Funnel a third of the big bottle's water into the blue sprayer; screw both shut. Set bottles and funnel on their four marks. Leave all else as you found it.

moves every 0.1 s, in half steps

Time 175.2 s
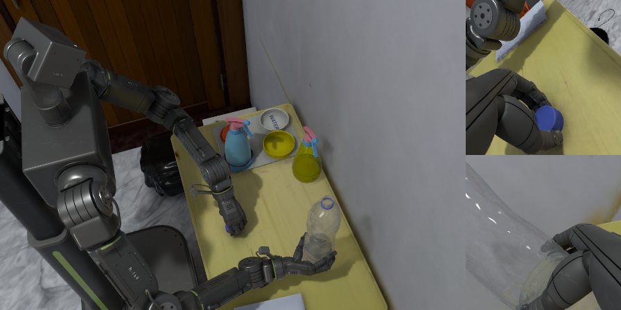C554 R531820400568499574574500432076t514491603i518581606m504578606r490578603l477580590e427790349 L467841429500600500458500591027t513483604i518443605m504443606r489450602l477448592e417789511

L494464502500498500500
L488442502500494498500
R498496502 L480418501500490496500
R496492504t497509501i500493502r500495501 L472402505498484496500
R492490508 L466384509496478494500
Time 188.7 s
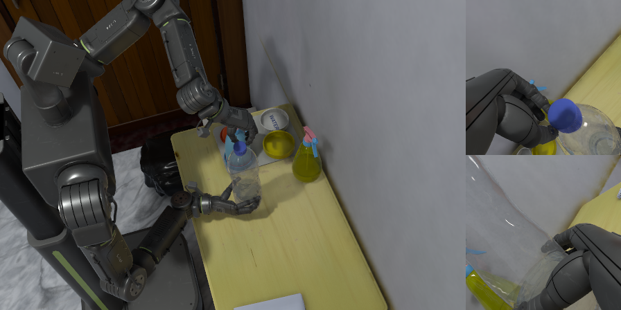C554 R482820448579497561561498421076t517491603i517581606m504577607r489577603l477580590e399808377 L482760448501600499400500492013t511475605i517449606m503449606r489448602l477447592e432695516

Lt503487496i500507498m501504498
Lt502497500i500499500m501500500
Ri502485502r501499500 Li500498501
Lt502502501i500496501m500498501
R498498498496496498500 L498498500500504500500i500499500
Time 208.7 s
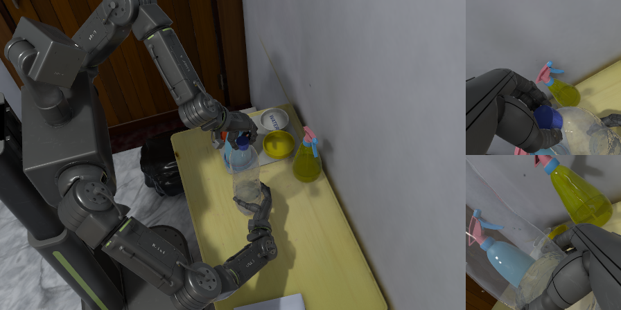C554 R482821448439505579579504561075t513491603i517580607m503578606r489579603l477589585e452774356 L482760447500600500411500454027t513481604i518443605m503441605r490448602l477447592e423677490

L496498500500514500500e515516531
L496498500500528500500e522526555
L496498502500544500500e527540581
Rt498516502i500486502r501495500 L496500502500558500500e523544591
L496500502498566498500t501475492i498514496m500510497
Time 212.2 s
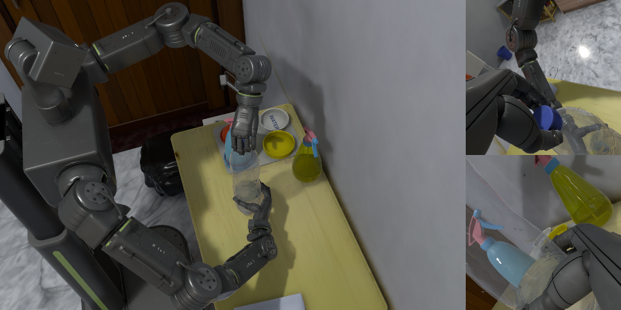C554 R482821448439505579579504561076t513491603i517581607m503578606r489579603l477589585e452774356 L481760447500600500530500595031t513483605i517440606m502439606r489449602l477446592e439721521

Lt500502500i500498500m500497500r500496500l500496500
Lt500508499i500492499m500492499r500487500l500488500
Li500490499m501493499l500486500
Lt500505500i500490499m501496499r500489500
Lt500501500i500498500r500494500
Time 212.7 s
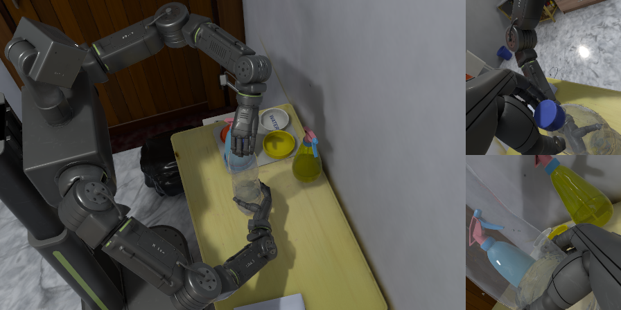C554 R482820448439505579579504561076t512491603i518581607m503578606r489579603l477589585e452774356 L481760447500600500530500595047t513490604i518429605m503432605r489435602l477431592e439721521

Lr500496500l500498500
R498498500t500517502 Lt500499500i500503500
L496498502500496500500i500502500
L498498502500492500500
L498498500500474500500
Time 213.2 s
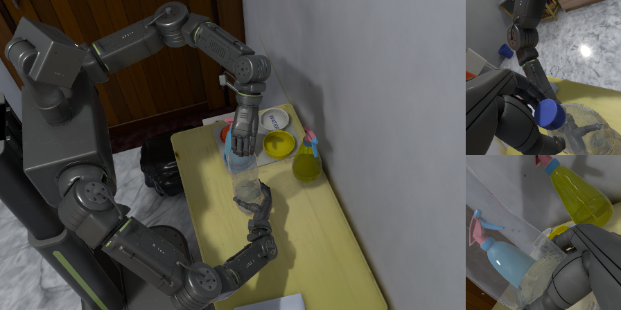C554 R482820448439505579579503561076t512491603i518581607m504578606r489579603l477589585e452774356 L481760447500600500527500596045t513489604i517432605m503432605r489432602l477430592e439721521

L498498500500450500500
L496498500500424498500e470464543
Rt501517502m500492500 L496498500500406498500
L496496500498398498500e461420527
L498496498498396500500
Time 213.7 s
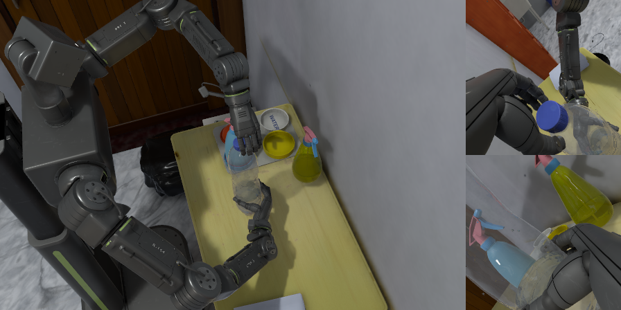C554 R482820448439505579579503561076t512491603i518581607m503578607r489579603l477589585e452774356 L482760447500600501467499594045t513489604i517432605m503432605r489432602l477430592e433712529

L498496498498396500500e461382475
L498498498498394500500
L498498500498390498500e469386425
L498498500498388498500e488432432
L500496500498386498500e508470438
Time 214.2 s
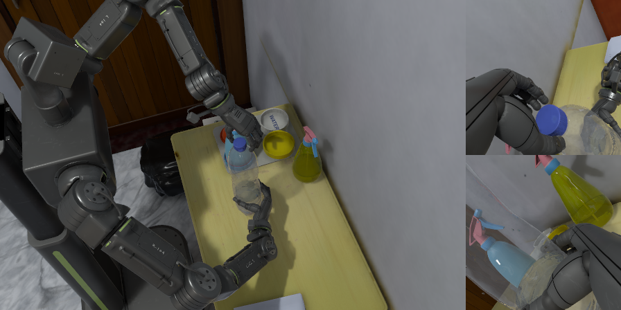C554 R482820448439505579579503561076t512491603i518581607m503578607r489579603l477589585e452774356 L482760447500600501409500541045t513489604i517432605m503432605r489432602l477430592e425688519

L502496502498386498500
L502496502498390498500
L500498502500396498500e513482408
L496498500500410500500
L496498500500430500500
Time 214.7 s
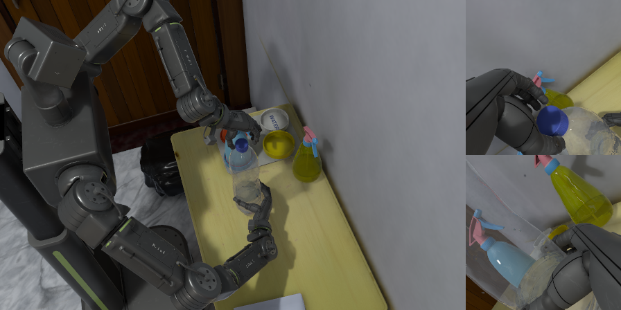C554 R482821448439505579579503561076t512491603i518581607m503578607r489579603l477589585e452774356 L482760447501600500406501467045t512489604i517432605m503432605r489432602l477430592e428684503

L496498500500454500500e515510465
hold
L496500502
hold
hold
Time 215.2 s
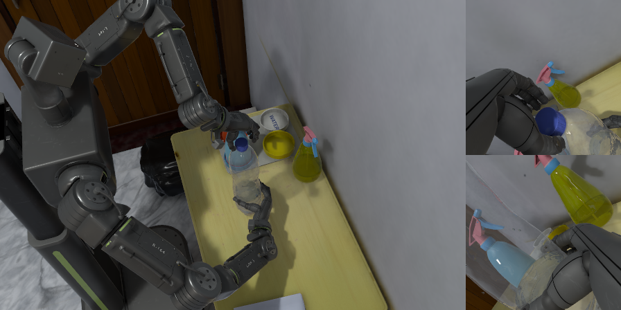C554 R482821448439505579579503561076t513491603i518581607m503578607r489579603l477589585e452774356 L482760447501600500412501453045t512489604i517432605m503432605r489432602l477430592e429685498

Rt501517502i499485502r500495500
Lt500494500i500506500m500505500r500506500l500505500
L496498500t500489500i500511500m500511500r500511500l500511500
Lt500488500i500512500m500512500r500512500l500511500
Lt500498500l500508500
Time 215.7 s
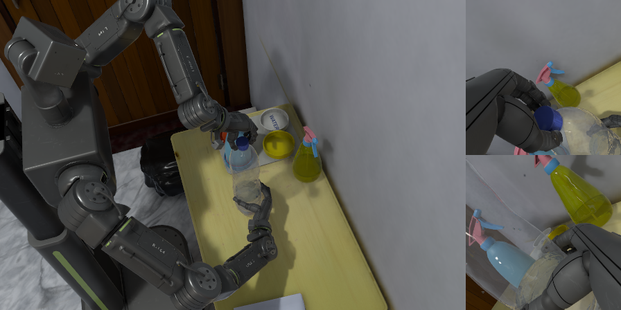C554 R482821448439505579579504561076t513491603i517581607m503578607r489578603l477589585e452774356 L482760447501600500411501454029t512483605i518442605m503441606r489443602l477440592e429685498

Lt501494498i500500499m500498499r500501500l500501500
Lt502480494i500505498m500500498
Lt503468488i500510496m500503497
Lt502472490i499514496m500507498
Lt502473490i499519495m501512497r500502500l500502500
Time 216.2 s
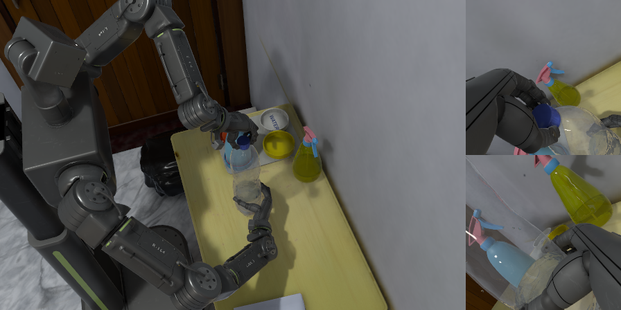C554 R482821448439505579579504561076t514491603i517581607m503578607r489578603l477589585e452774356 L482760447501600500411501454026t513477603i518440605m503438605r489442602l477440592e429685498

L496498500t502478493i499517495r500503500l500503500
Lt502484496i499514497m501510498
Rt498517502r501495500 Lt502482495
Li499512497m500508498
Lt502479494i500511497
